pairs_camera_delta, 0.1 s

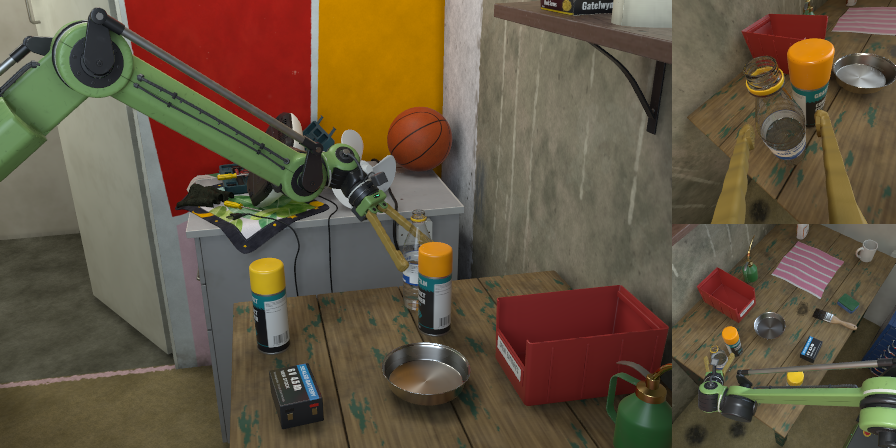R 167 65 1356, 63 74 -24, -65 32 -69, 90. Camera 711, -4 -92 -39

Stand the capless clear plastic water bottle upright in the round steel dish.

position x=+1 y=+2 z=+0 grip=-16
